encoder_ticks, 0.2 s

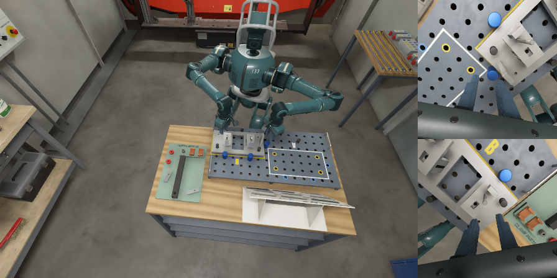R joints 109 3 -100 68 -69 89 -18, 495 37 1018, 0 0 -100, 99 -14 0, 30. L joints 114 62 -101 111 -76 95 13, 414 281 1014, 1 0 -100, -58 -82 0, 30. Torso joints 348. Base. Camera 1129 314 1915, -49 -29 -82, -48 88 -3
3290,2079,915,2825,1261,3062,1843,30,3349,2749,896,3308,1185,3132,2199,30,348,0,0,2048

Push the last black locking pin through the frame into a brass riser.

3317,2081,906,2935,1284,3024,2139,30,3359,2857,890,3379,1169,3155,2196,30,348,0,0,2048
